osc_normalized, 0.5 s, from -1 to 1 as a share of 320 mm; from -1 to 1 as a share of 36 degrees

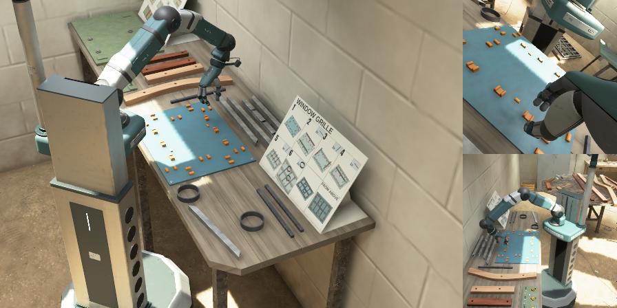R 493 -208 89, -4 -18 -98, -80 59 -8, 31, tips 15 24 124, 21 70 126, 4 70 125. Base. Camera -1492 -1048 1431, 75 29 -60, 36 -93 0

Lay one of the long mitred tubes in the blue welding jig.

[0.059, -0.164, -0.016, 0.002, 0.002, -0.137, 0.64, 0.000, 0.023, -0.003, 0.000, -0.016, -0.002, 0.000, -0.011, 0.000, 0.000, 0.000, 0.000]
